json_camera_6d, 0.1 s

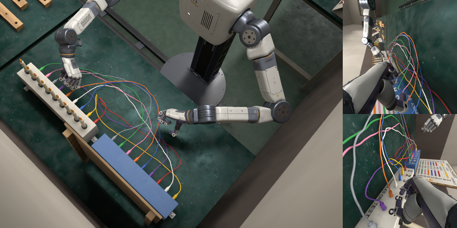R -470 -121 1501, -56 74 38, 77 63 -10, 5, tips 19 33 106, 18 62 108, 7 43 69, -10 41 60, -22 40 55. L -31 63 1462, -57 70 44, 66 70 -26, 32, tips 16 -14 108, 16 -79 109, 6 -44 74, -10 -40 66, -22 -39 59. Base. Camera 1490, 9 -35 -93
{"right": {"position": [-0.470, -0.121, 1.501], "rotation": [0.311, -0.239, 0.920, 0.769, 0.632, -0.096], "gripper": 0.005, "thumb": [0.019, 0.033, 0.106], "index": [0.018, 0.062, 0.108], "middle": [0.007, 0.043, 0.069], "ring": [-0.010, 0.041, 0.060], "little": [-0.022, 0.040, 0.055]}, "left": {"position": [-0.031, 0.063, 1.462], "rotation": [0.490, -0.140, 0.860, 0.661, 0.703, -0.262], "gripper": 0.032, "thumb": [0.016, -0.014, 0.108], "index": [0.016, -0.079, 0.109], "middle": [0.006, -0.044, 0.074], "ring": [-0.010, -0.040, 0.066], "little": [-0.022, -0.039, 0.059]}, "base": [0.000, 0.000, 0.000]}

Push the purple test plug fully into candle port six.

{"right": {"position": [-0.492, -0.132, 1.512], "rotation": [0.330, -0.235, 0.914, 0.753, 0.650, -0.104], "gripper": 0.005, "thumb": [0.018, 0.033, 0.106], "index": [0.018, 0.062, 0.108], "middle": [0.007, 0.043, 0.073], "ring": [-0.010, 0.040, 0.064], "little": [-0.022, 0.039, 0.058]}, "left": {"position": [-0.031, 0.063, 1.462], "rotation": [0.491, -0.140, 0.860, 0.661, 0.703, -0.263], "gripper": 0.032, "thumb": [0.015, -0.014, 0.108], "index": [0.016, -0.079, 0.109], "middle": [0.006, -0.044, 0.074], "ring": [-0.010, -0.040, 0.066], "little": [-0.021, -0.039, 0.060]}, "base": [0.000, 0.000, 0.000]}
